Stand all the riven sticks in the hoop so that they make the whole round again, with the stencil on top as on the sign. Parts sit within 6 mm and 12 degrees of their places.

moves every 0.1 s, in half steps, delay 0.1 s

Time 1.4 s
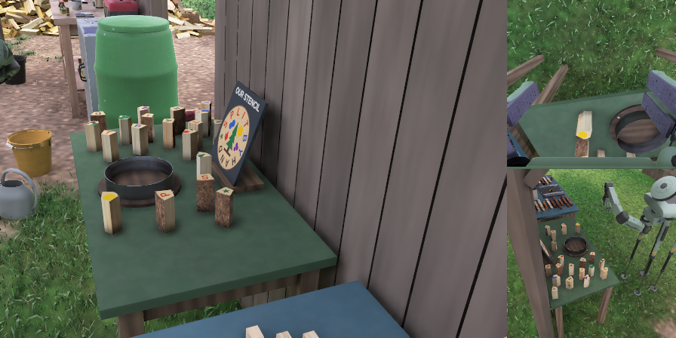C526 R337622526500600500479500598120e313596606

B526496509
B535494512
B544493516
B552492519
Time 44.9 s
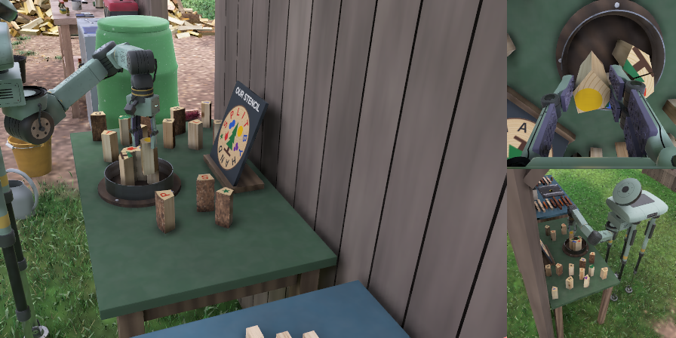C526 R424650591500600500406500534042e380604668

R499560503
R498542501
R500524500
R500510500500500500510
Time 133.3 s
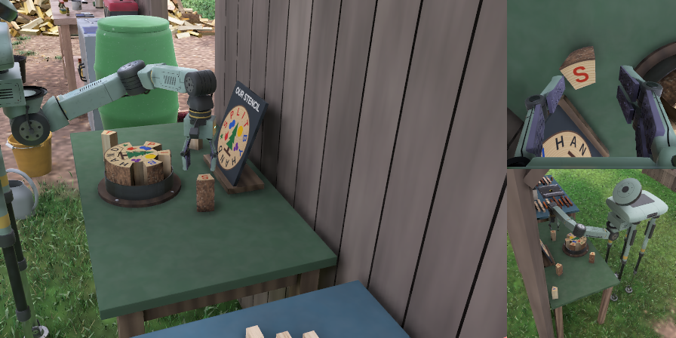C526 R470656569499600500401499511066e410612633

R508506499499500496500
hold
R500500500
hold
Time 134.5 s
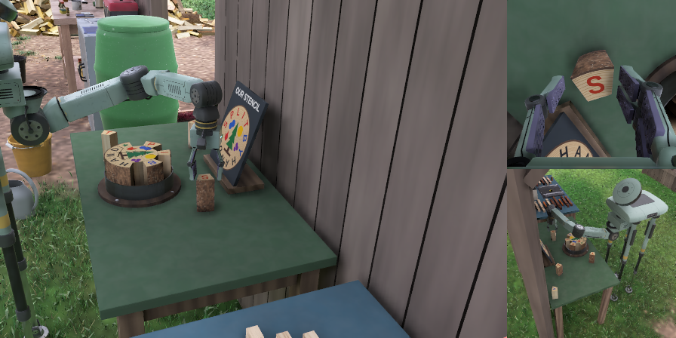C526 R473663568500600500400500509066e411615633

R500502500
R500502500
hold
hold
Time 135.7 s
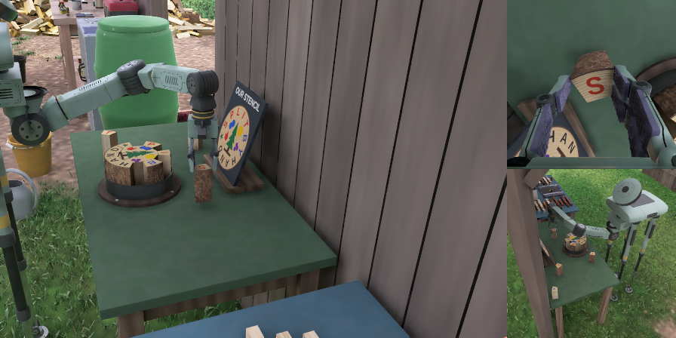C526 R470654570501600500401501489051e409611634

R461446533499428503500
R461446533501426502500e471474532
R459446534500426500500e470478534
R458450536500426500500e465474534
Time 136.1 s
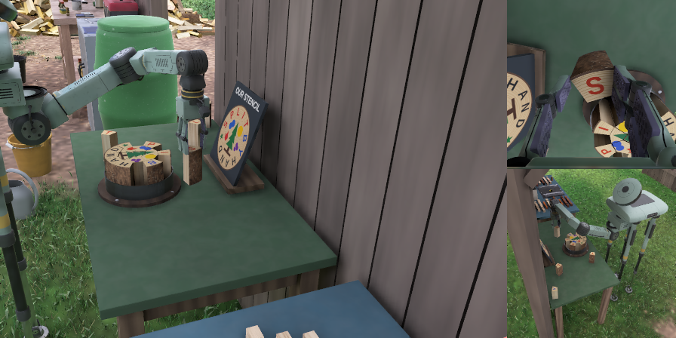C526 R461642577500600500420500439051e402603641

R455452540501424502500e468484535
R453456540501424502500e464482536
R451464541501426502500e465490538
R447468542501426502500e460492542
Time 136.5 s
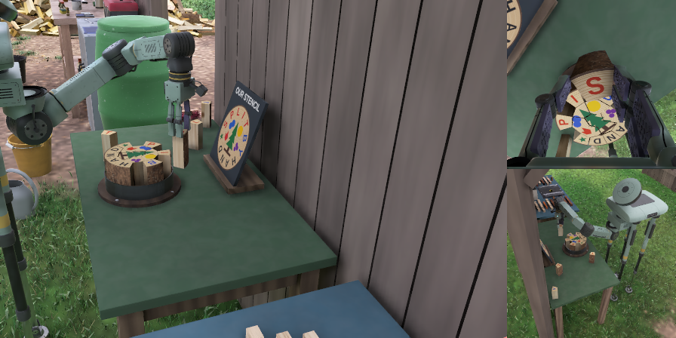C526 R452632586501600500465500406051e394598649

R447478547501424502500e455494546
R445486547501424502500e454498548
R443492548500424500500e445494547
R442496551500424500500e436490546
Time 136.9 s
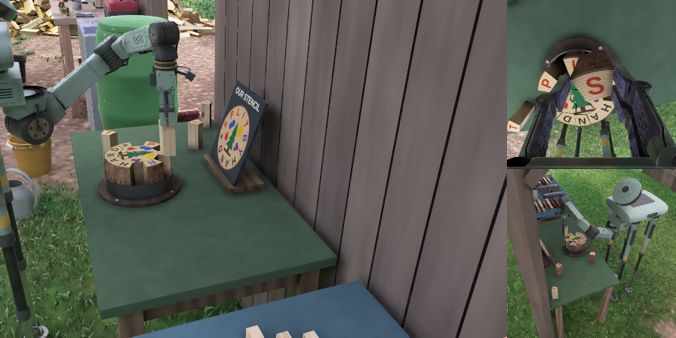C526 R440628596501600500521500402051e385597659

R443500548499426503500e444504545
R443500548499426503500e439500543
R443500550501426502500e435498538
R443500548501426502500e439506537
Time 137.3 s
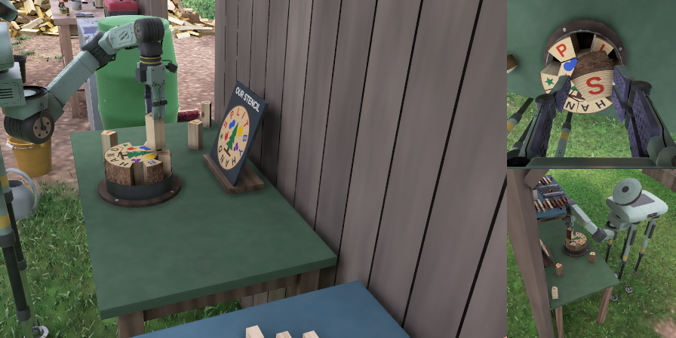C526 R427628607501600500569499428051e371596669

R443502548499426503500e431502533
R445504549501426502500e416488526
R450504543501434502500e419486518
R457506534500446500500e441502519
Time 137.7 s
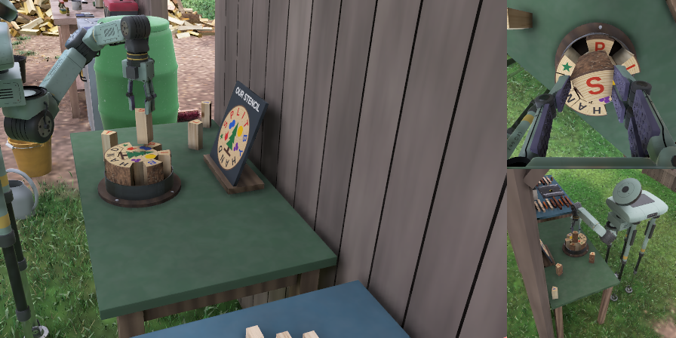C526 R415629617500600500597500475051e355596676

R471508525500468500500e471518519
R485506516e493524515
R494502506501498502500e505514507
hold
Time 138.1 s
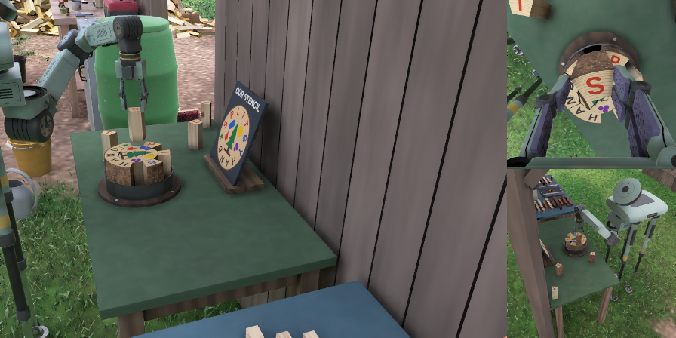C526 R409630622501600500600499495051e347598680

hold
hold
R501508502
R501518502498500501500
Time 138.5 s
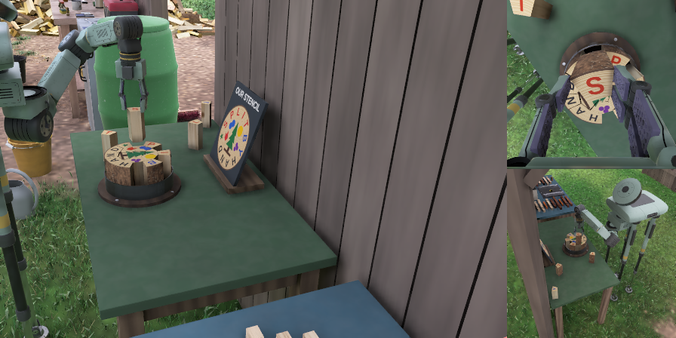C526 R409630622500600500600500495051e347599680

R502526499
R502534499
R501550496
R501566496
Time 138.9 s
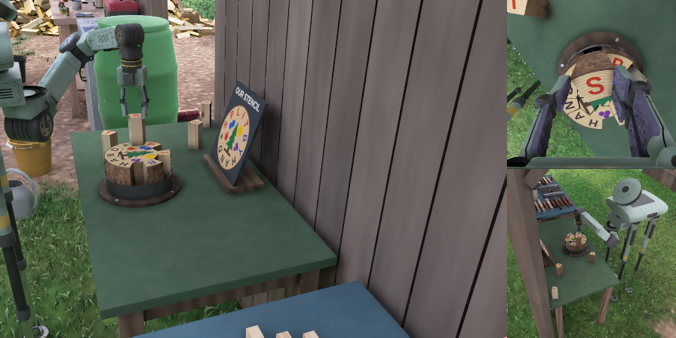C526 R410637622500600500600500495051e347601681

R501578496
R501580497e503536516
R500568500e503534514
R500546500
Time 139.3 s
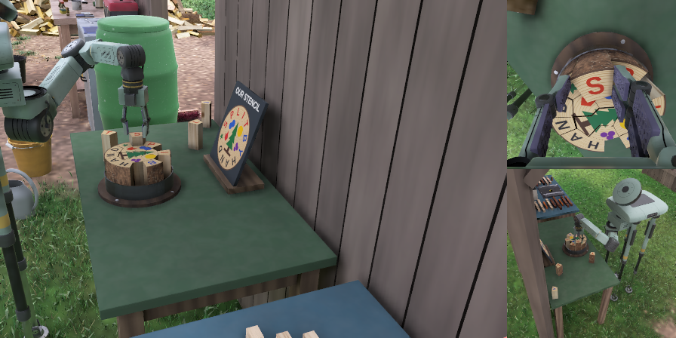C526 R410654621499600500600500495051e348607684

R500526500
R500512500500500500510
R500504500500500500508
hold
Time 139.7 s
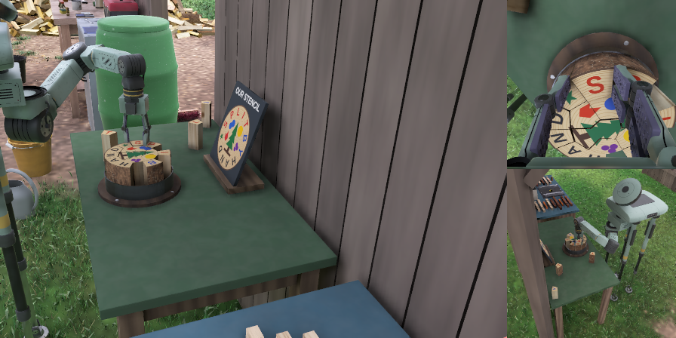C526 R410659621500600499600500495055e348610686

hold
hold
hold
R499488503
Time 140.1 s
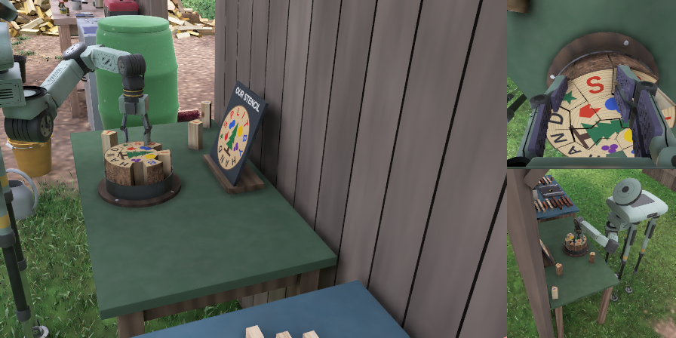C526 R410659621500600499600500495059e348610686

R496478506500500500504
R476474521
R455474541502498499500
R436484559e412528521
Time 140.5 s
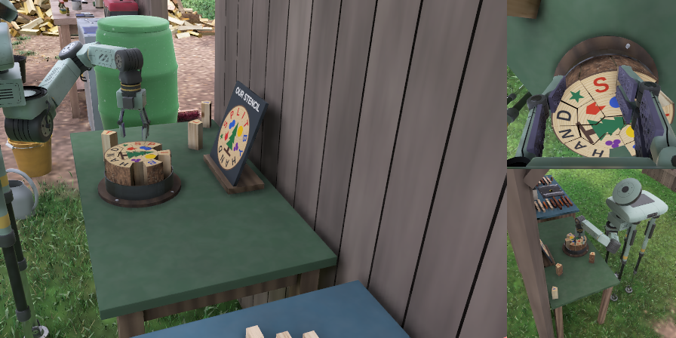C526 R406654624500600500600500495063e344609686

R423496570500498500500e392538517
R420506573e369522502
R418510574e356506483
R429516563501498502500e374504475
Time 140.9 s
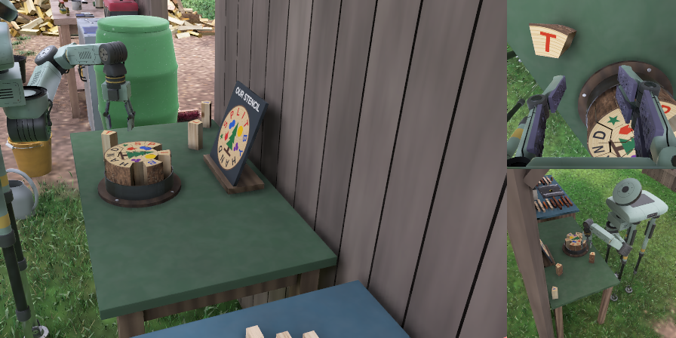C526 R390654639501600500600499497063e321615689

R444522552e399502472
R465520534e434494477
R482512515e466488482
R495506504e487490492
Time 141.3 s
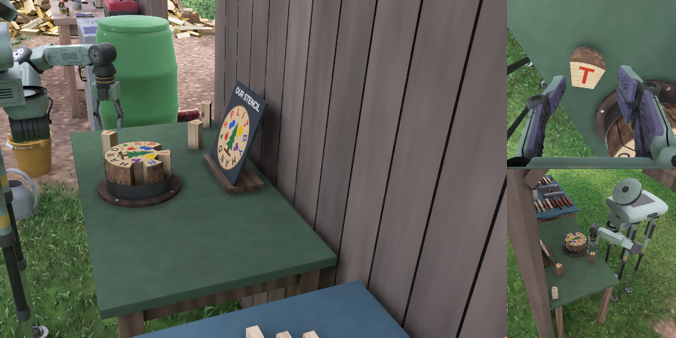C526 R380657649500600500600500497063e298616683

hold
hold
R500500500
R500502500
R501514502
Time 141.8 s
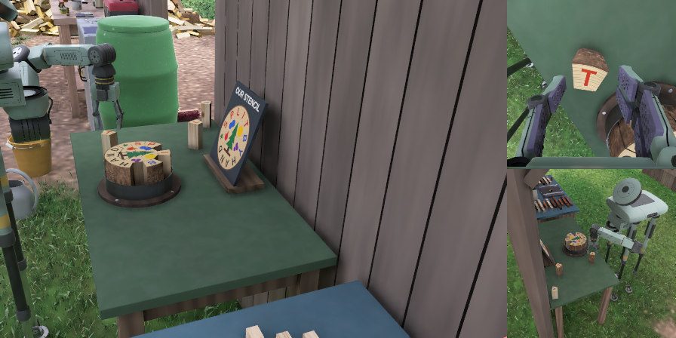C526 R379658649500600500600500497063e297614682

R499526503
R498524501
R500514500500500500479
R500506500
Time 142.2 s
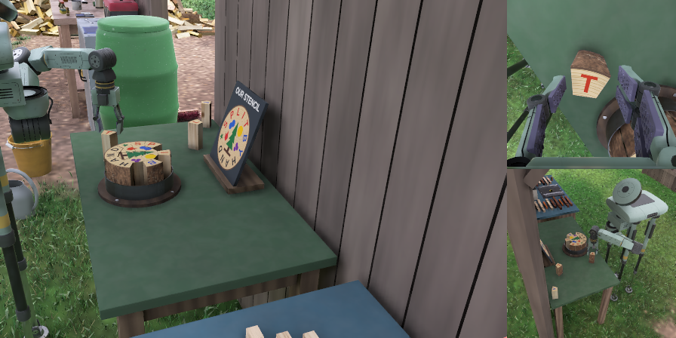C526 R379662649500600500600500497063e296616682

R500504500
hold
hold
hold
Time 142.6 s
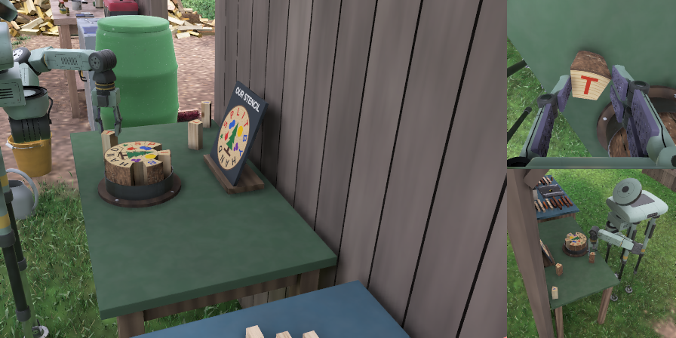C526 R379663649500600500600500497048e296617682

hold
hold
R500488500
R502474499500502500500
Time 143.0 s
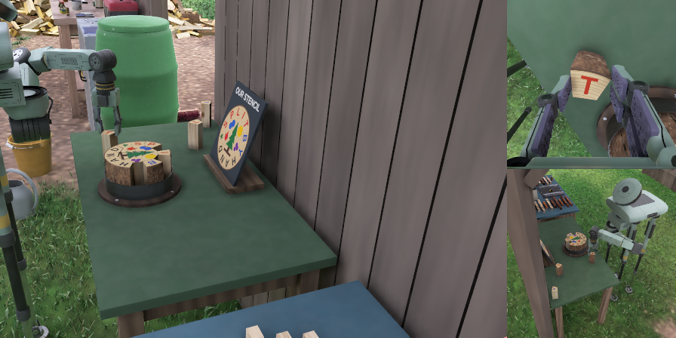C526 R379663649500600500600500497048e296617683

R508456493500510500500
R515440484500522500500
R525422476500536500500
R534414469500546500500
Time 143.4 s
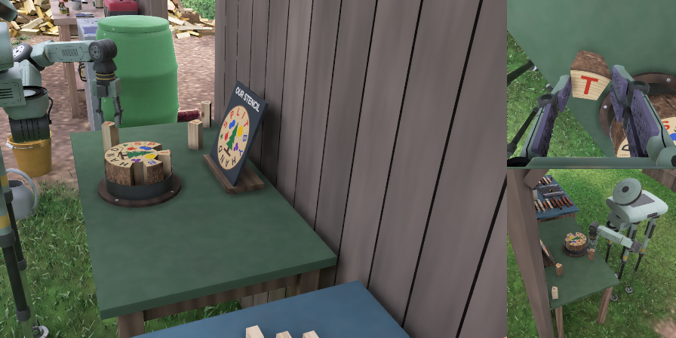C526 R381652647500600500599500486048e300613682

R541416460500550500500
R550422450500552500500e598466506
R558440443500550500500e607470502
R566456436500552500500
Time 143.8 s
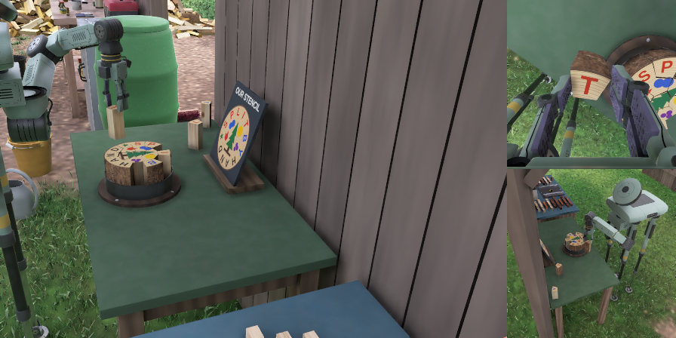C526 R393633636500600500584500446048e323603684

R573470430500552500500
R576480426499552498500
R574490427499550498500
R576496426499550498500
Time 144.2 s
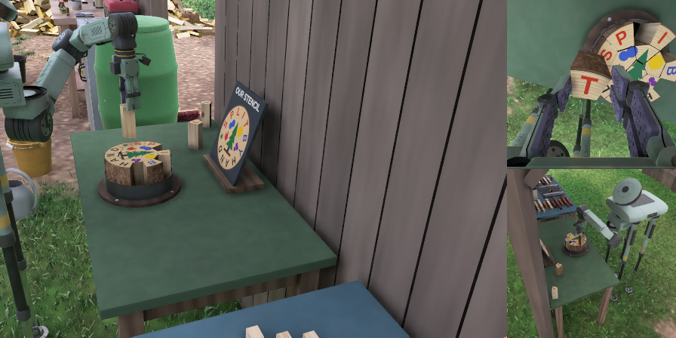C526 R407628622500600500561500421048e342599681

R578500426499550498500
R578500426499552498500e610504457
R574502427499550498500
R574504429499550498500
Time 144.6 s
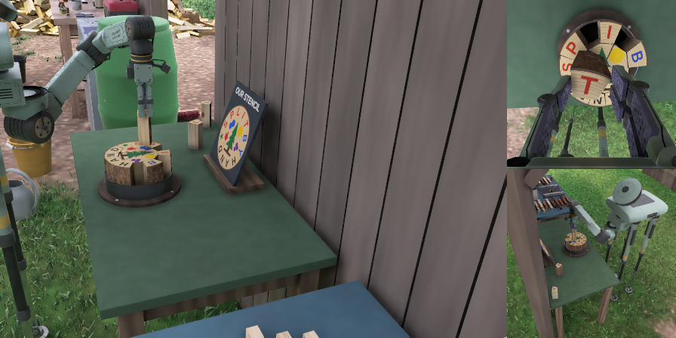C526 R423628606499600500527500404048e366597673

R567508438499544498500
R554510449499534498500
R535510468499520498500
R518506485
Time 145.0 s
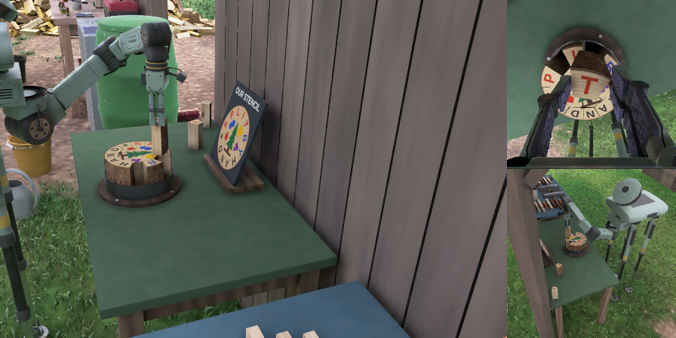C526 R436629593500600500498500400048e383598662

R507504495
hold
hold
hold
hold
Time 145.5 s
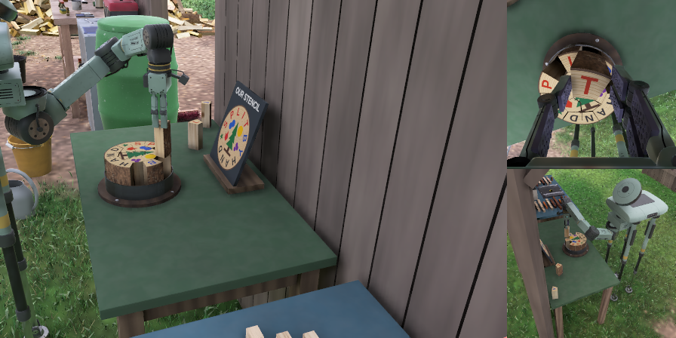C526 R437630592500600500497500400048e385599660

R498510501
R497520499
R498528501
R498536501
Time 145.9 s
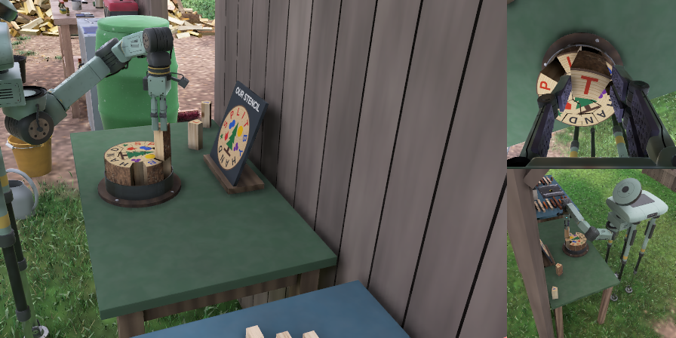C526 R437633592500600500497500400048e385600661

R496552501
R496568501
R496578501
R499578503e508540516
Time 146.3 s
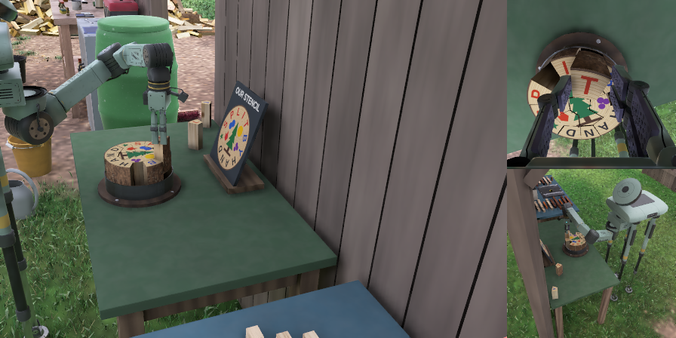C526 R436645592500600500497500400048e385604664

R501564502
R500546500
R500524500
R500512500500500500510
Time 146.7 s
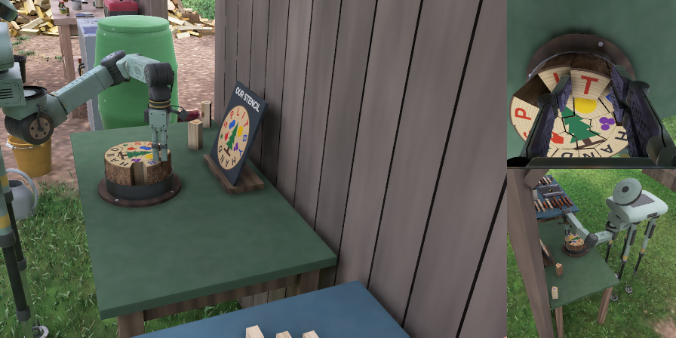C526 R436658593500600500497500400048e386611667

R500504500500500500509
hold
hold
hold
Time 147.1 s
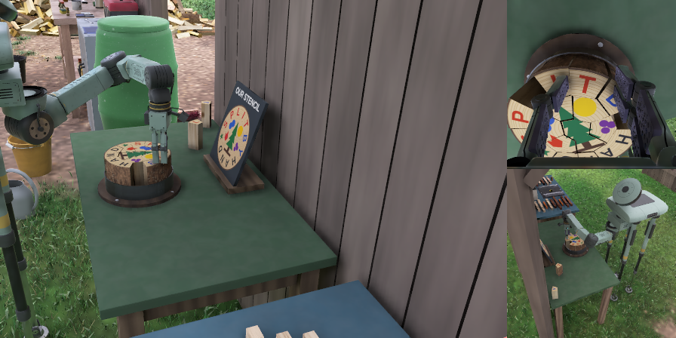C526 R436659593500600500497500400057e386612667

hold
R501488502
R501476508500502500506
R506470534500506500500
R511474566500508500500
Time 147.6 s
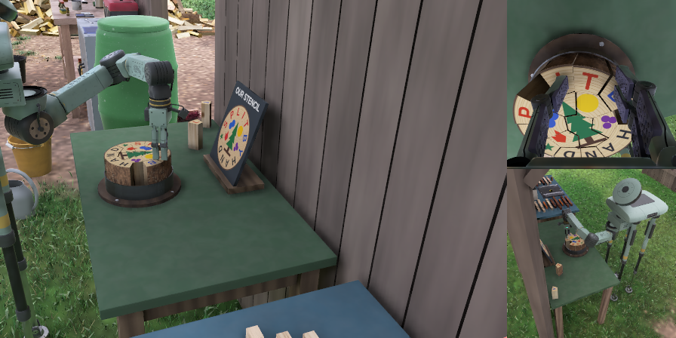C526 R436656594500600500496500400060e386611667

R516486592500512500500
R519496606500514500500
R521500612501514502500
R521500612503514501500e451496528
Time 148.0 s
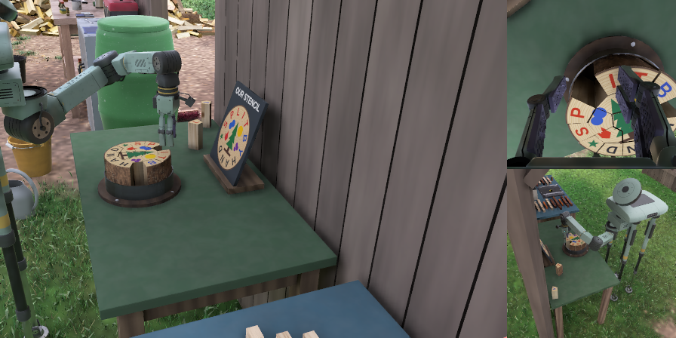C526 R440653615500600499487499401063e378614674

R519500614502514499500e449490524
R519500614502514499500
R519502614500516500500
R520502610500516500500
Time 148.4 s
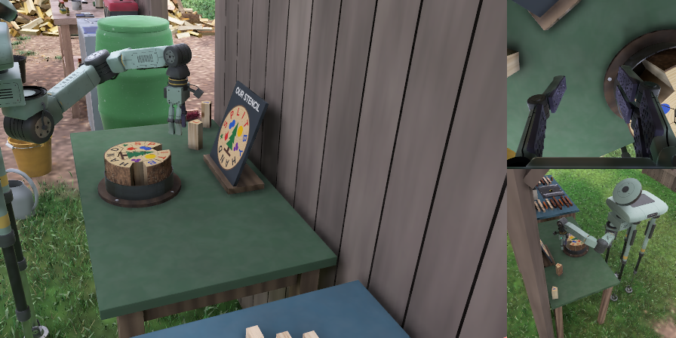C526 R444653639499600500476499403063e368615680

R521500613502514499500e475490507
R521500612502514499500e480482503
R521504612502514499500
R521510612502514499500
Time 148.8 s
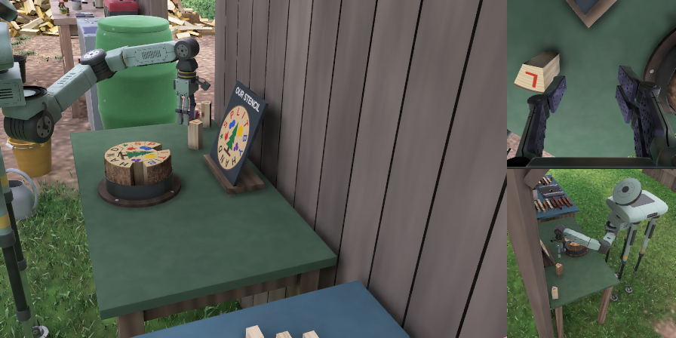C526 R449653664499600499465499406063e364615682

R518518598502514499500
R516522579502512499500
R512518551
R507512525
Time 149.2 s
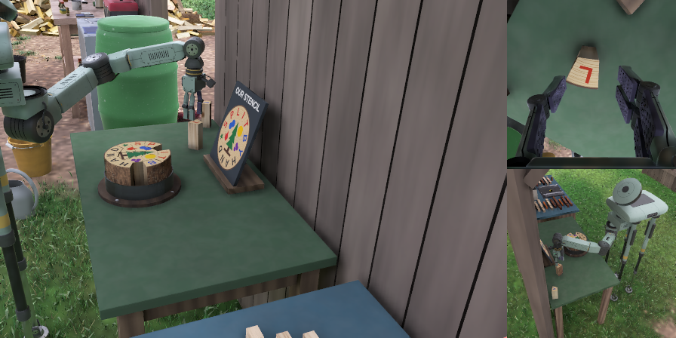C526 R452657684499600499457499410063e365618683

R503506508
hold
hold
R501514497
